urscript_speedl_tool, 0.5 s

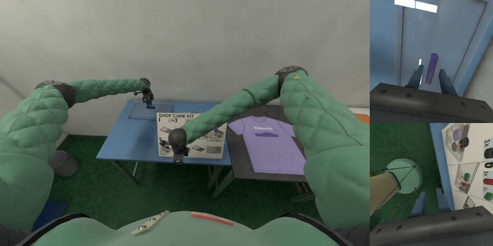R -27 648 297, 0 100 0, 8 0 100, 26. L -297 700 812, 0 100 -1, 10 1 99, 40. Base. Head 0 48. Camera 773, 0 75 66, 100 0 0

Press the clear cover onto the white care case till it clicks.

speedl(in_tool([0.000, 0.000, 0.000, 0.00, 0.00, 0.00]), a=5) # right
rq_move(195) # right
speedl(in_tool([-0.001, 0.000, 0.021, -0.01, 0.00, 0.00]), a=5) # left
rq_move(255) # left
set_base([0.000, 0.000, 0.000])
set_head([0.00, 0.00])
